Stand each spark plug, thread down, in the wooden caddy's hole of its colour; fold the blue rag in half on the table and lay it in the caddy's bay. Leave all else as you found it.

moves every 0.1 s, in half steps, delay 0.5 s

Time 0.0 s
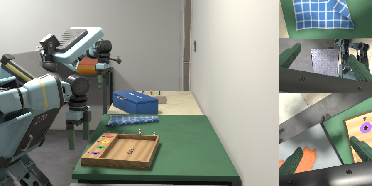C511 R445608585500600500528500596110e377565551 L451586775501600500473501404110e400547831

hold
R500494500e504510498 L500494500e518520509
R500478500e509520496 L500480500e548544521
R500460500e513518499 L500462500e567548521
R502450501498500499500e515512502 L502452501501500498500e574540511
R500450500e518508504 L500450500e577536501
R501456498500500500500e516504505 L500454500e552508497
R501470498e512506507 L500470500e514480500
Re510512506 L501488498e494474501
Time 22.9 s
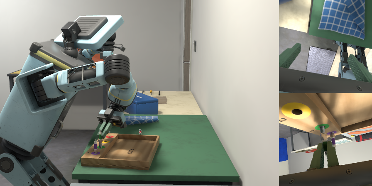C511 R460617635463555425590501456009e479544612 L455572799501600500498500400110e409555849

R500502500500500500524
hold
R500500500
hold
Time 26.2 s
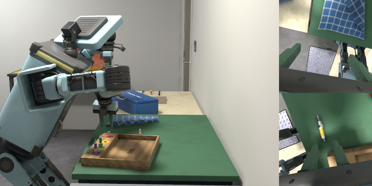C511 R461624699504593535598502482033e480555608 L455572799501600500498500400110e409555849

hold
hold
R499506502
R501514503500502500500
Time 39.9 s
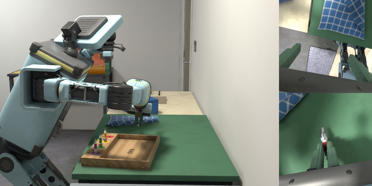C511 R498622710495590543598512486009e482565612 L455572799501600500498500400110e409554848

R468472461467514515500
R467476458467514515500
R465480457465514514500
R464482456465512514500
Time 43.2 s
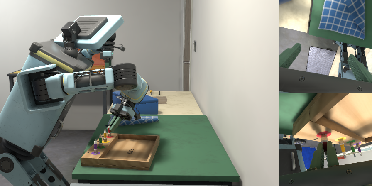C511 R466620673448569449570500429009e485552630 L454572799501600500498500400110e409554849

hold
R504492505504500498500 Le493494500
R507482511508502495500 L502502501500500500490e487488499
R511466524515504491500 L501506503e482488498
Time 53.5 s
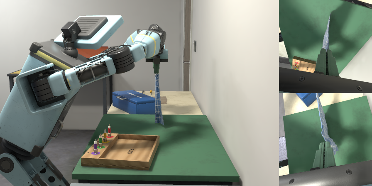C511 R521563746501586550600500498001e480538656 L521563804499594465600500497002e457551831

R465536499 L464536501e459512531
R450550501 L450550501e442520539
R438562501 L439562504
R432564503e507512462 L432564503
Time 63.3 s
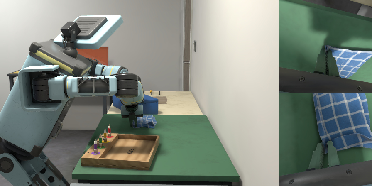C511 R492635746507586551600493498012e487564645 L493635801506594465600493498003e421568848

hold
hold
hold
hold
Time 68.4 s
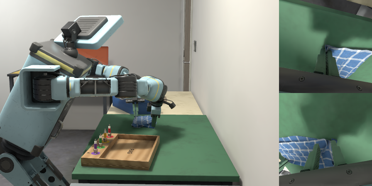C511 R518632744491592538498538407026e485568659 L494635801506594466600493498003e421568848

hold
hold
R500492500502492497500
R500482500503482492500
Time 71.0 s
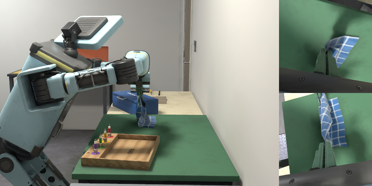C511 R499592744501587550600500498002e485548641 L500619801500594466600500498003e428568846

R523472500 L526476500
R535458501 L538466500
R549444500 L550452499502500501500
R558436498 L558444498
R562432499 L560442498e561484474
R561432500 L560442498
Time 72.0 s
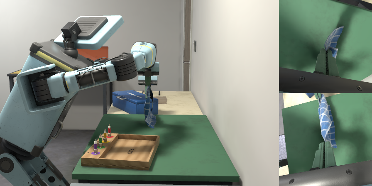C511 R514575744501587550600501498002e483544647 L514605800499594466600500498003e442567841

R509490501 L507492500
hold
hold
hold
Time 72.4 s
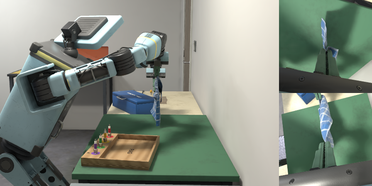C511 R523565744501587550600501498002e481540655 L524596800499594466600500498003e452564836

hold
hold
hold
hold
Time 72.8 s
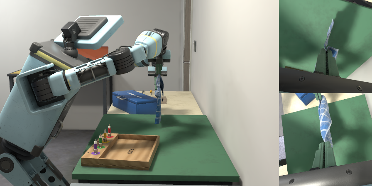C511 R524564744501587550600500498002e481539657 L525595800499594466600500498003e453563835

hold
hold
hold
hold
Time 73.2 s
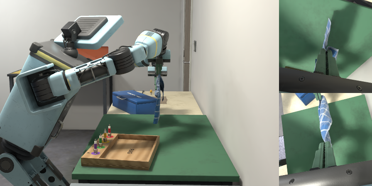C511 R524564744501587550600500498002e481539656 L525595800499594466600500498003e453563835

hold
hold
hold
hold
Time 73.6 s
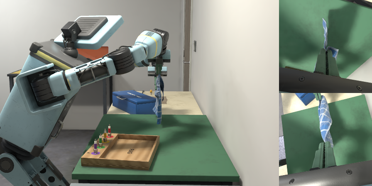C511 R524564744501587550600500498002e481539656 L525595800499594466600500498003e453563835

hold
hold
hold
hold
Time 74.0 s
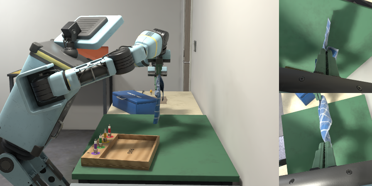C511 R524564744501587550600500498002e481539656 L525595800499594466600500498003e453563835

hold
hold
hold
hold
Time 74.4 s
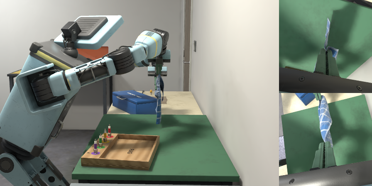C511 R524564744501587550600500498002e481539656 L525595800499594466600500498003e453563835

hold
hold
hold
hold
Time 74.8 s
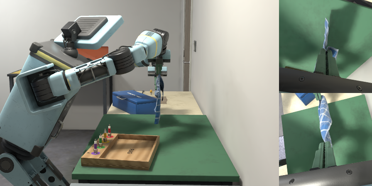C511 R524564744501587550600500498002e481539656 L525595800499594466600500498003e453563835

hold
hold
R500500500503500499500
R498500499508500498500
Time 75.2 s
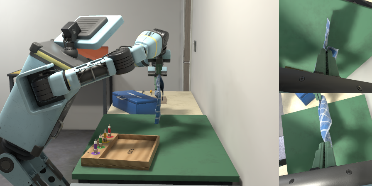C511 R524564744501587550600500498002e481539656 L525595800499594466600500498003e453563835

R499502497517500499500
R500504496526500500500 L500500500
R501504494532498501500
R499502494536498499500
R499502494538500500500
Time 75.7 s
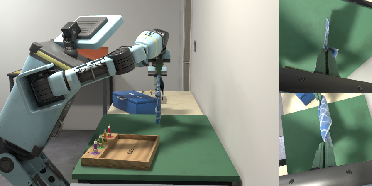C511 R524564744501586551600500497002e481540654 L524595800499594466600500498003e453563835

R500502493538500500500
R500502493538500500500
R500502493538500500500
R500502493533500500500
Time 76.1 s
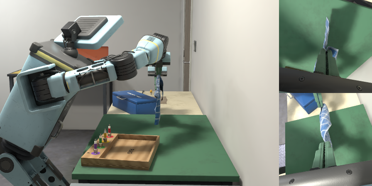C511 R524564743502576565600500498002e484545645 L525595800499594466600500498003e453563835

R500500493529500499500
R500498496520498498500
R501500498513500499500
hold
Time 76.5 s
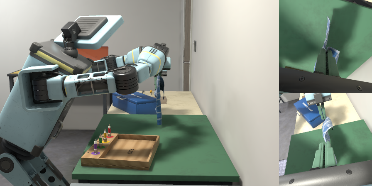C511 R524565742502552585600500497002e486561630 L525595800499594466600500498003e453563835

hold
hold
hold
hold
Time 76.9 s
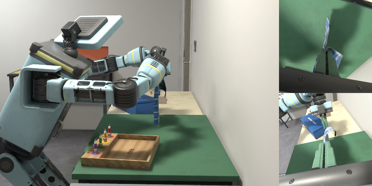C511 R524565740502536593600500498002e485570626 L525595800499594466600500498003e453563835

hold
hold
hold
hold
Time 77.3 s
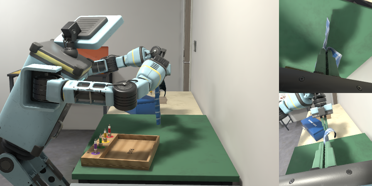C511 R524565740503534594600500497002e485570626 L524595800499594466600500498003e453563835

hold
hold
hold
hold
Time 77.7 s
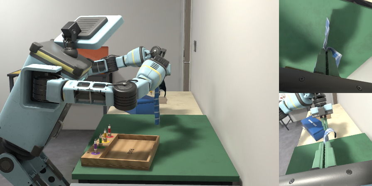C511 R524565740503534594600500497002e485570626 L524595800499594466600500498003e453563835

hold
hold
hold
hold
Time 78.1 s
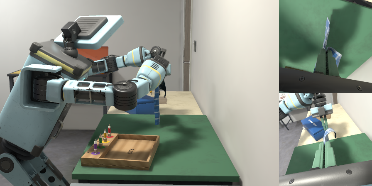C511 R524565740503534594600500497002e485570626 L525595800499594466600500498003e453563835

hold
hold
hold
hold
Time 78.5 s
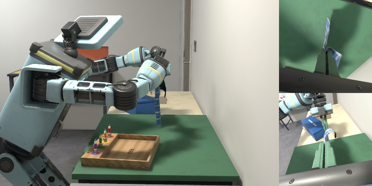C511 R524565740503534594600500497002e485570626 L525595800499594466600500498003e453563835

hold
R492506495 L498506496
R478514491 L492514490
R460526489e492508464 L480528487
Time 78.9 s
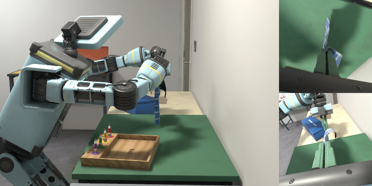C511 R524565740503534594600500497002e485570626 L525595800499594466600500498003e453563835

R444536491500498500500e489510460 L465540488
R434546496e490512463 L449548494
R429550505 L439552504
R428554509 L434554508
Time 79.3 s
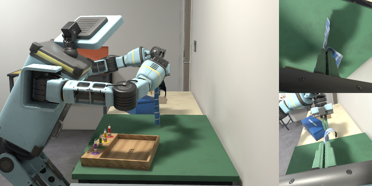C511 R522567740503535594600500497002e485571624 L524596799499594466600500498003e452564836

R430554510 L434554508
R433560510 L434558508
R436562512497498501500 L435560509
R435562514 L435560509
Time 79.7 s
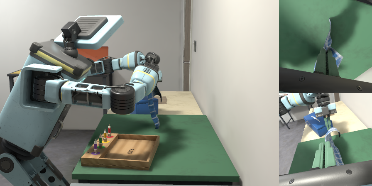C511 R509576739503535594600500497002e483573616 L514606798500594466600500498003e443567841

R435560514497500501500 L435558509
R439556511497500501500 L440556510
R446552511 L445550508
R461538509498500499500 L459536505
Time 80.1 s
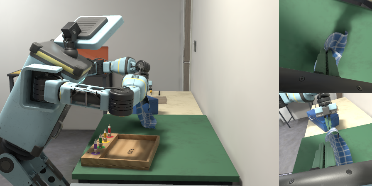C511 R494589741502535594600500498002e482575614 L500619800500594467600500498003e429568846

R476524504 L475522503
R489510503 L490512501
R497504501 L497504501499500502500
R500500500
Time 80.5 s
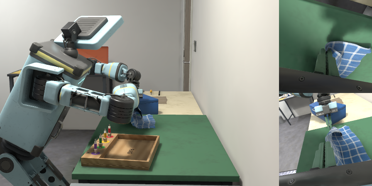C511 R481601744502537593600500498002e481586616 L487631802500594467600500498003e417567849

Re501492498
hold
hold
hold
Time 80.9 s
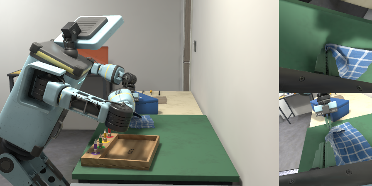C511 R478604745502537593600500498002e480590617 L483634802499594466600500498003e414566849

hold
hold
hold
hold
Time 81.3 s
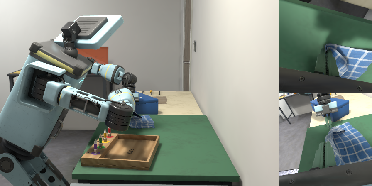C511 R478604745502537593600500498002e480589617 L483634802499594466600500498003e415566849

hold
R507504500
R520506498497500501500
R542512498
R556516497496498500500
R568526497493498503500
R575532497490500508500
R575540497487502513500
R569544499484500518500
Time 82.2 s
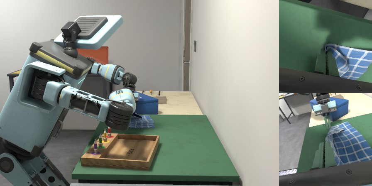C511 R481605744502538592600500498002e480587616 L483634802499594466600500498003e415566849

R560548502482498522500
R553550502479496522500
R547550504477496521500
R543548503478494519500
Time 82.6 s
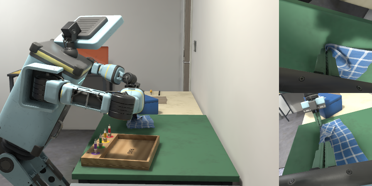C511 R496611744500544590600504498002e483580619 L483634802499594466600500498003e415566849

R537542502479494518500
R532536501483496515500
R522524502488498511500
R512514500491498506500
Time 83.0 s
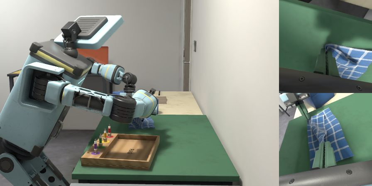C511 R509622744490555583598520498002e484586629 L483634802499594466600500498003e415566849

R504506500
R503502499
hold
hold
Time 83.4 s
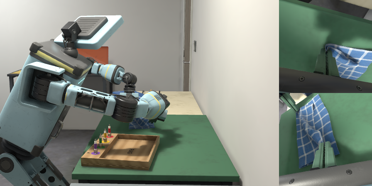C511 R516630744480564574595532498002e484587641 L484634802499594466600500498003e415566849

hold
R500500500499500502522
hold
hold
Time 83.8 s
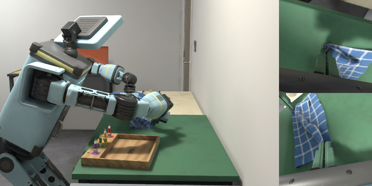C511 R517631744478565572594534498002e484586643 L483634802499594466600500498003e415566849

hold
hold
R500492500499500497500
R501484498497500493500
R501468494494498487500
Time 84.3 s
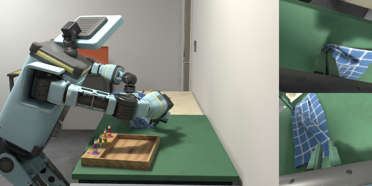C511 R517631744478566572594534498024e484586643 L483634802499594466600500498003e415566849

R495454492491498480505
R476454492484498476500
R450466493479496473510e509418478
R428486495478496472500e505414484
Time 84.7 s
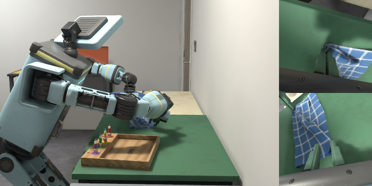C511 R517630744479567571595532497024e484585642 L484634802499594466600500498003e415566849

R413504495478498472500e500414500
R416520499482498477500
R426530501487498483500
R448528500490500489500
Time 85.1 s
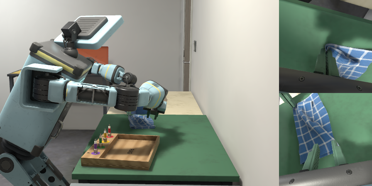C511 R512621743490577563599515497034e487571638 L484634802499594466600500498003e415566849

R468516501494500494500
R486508500497500498500
R496504500
hold
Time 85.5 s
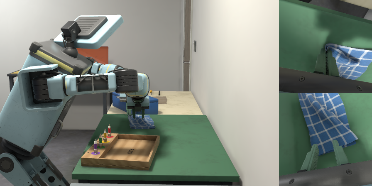C511 R495624742504585552600496498034e486557640 L483634802499594466600500498003e415566849

hold
R497508501
R496520502
R492532505
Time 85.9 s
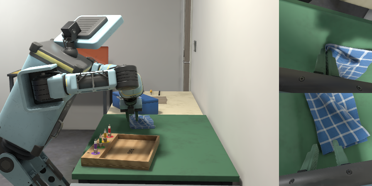C511 R491627742507586550600493497034e486555642 L483634802499594466600500498003e415566849

R492538505
R496534502e501512510
R498524499
hold
R500504500
